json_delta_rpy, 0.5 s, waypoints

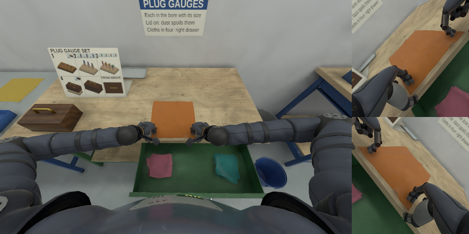R 406 -106 915, -1 0 -100, 95 30 -1, 31, tips 15 24 124, 23 70 125, 7 70 125, -10 40 66, -21 39 60. L 407 132 916, -2 0 -100, -96 28 2, 31, tips 15 -24 124, 23 -69 125, 6 -70 125, -10 -40 66, -21 -39 60. Base. Head 0 54. Camera 123 0 1493, 58 0 -81, 0 -100 0

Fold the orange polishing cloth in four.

{"right": {"position": {"x": -15.4, "y": -0.7, "z": -8.8}, "rotation": {"roll": 5.8, "pitch": -17.8, "yaw": -0.9}, "thumb": {"thumb_x": 0.1, "thumb_y": -0.2, "thumb_z": 0.0}, "index": {"index_x": 1.0, "index_y": -0.2, "index_z": 0.0}, "middle": {"middle_x": -1.0, "middle_y": 0.0, "middle_z": 1.0}, "ring": {"ring_x": 0.0, "ring_y": 0.1, "ring_z": -0.4}, "little": {"little_x": 0.2, "little_y": 0.0, "little_z": 0.1}}, "left": {"position": {"x": -16.5, "y": 0.9, "z": -8.4}, "rotation": {"roll": -5.2, "pitch": -17.8, "yaw": 0.9}, "thumb": {"thumb_x": -0.1, "thumb_y": 0.0, "thumb_z": -0.2}, "index": {"index_x": 1.0, "index_y": 0.0, "index_z": 0.0}, "middle": {"middle_x": 0.0, "middle_y": 0.9, "middle_z": 0.0}, "ring": {"ring_x": 0.0, "ring_y": 0.0, "ring_z": 0.1}, "little": {"little_x": 0.4, "little_y": 0.0, "little_z": -0.7}}, "base": {"forward": -0.2, "left": 0.0, "turn_left": 0.0}}
